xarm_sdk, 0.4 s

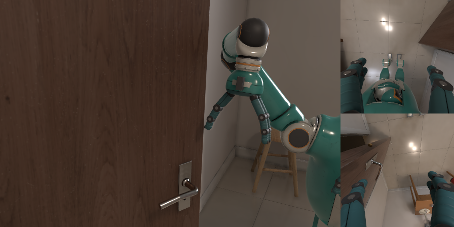R 407 -360 1197, 24 -2 -97, 8 100 0, 126, tips 0 -75 146, 12 74 147, -12 74 147. L 369 -42 1078, 0 0 -100, 0 -100 0, 126, tips 0 75 145, 12 -74 147, -12 -74 147. Camera 1222 -170 1573, -84 -38 -38, -42 91 1
right.set_servo_cartesian([406.6, -360.4, 1196.7, -179.8, 13.9, 175.7])
right.set_gripper_position(850)
right.move_thumb(0.0, -74.9, 145.6)
right.move_index(11.5, 73.6, 146.7)
right.move_middle(-11.5, 73.6, 146.7)
left.set_servo_cartesian([368.9, -41.6, 1077.9, -180.0, -0.1, 0.0])
left.set_gripper_position(850)
left.move_thumb(0.0, 75.1, 145.4)
left.move_index(11.5, -74.0, 146.6)
left.move_middle(-11.5, -74.0, 146.5)

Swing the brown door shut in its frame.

right.set_servo_cartesian([456.9, -408.2, 1204.1, -166.9, 13.4, 168.2])
left.set_servo_cartesian([369.5, -41.6, 1077.5, -180.0, 0.0, 0.0])
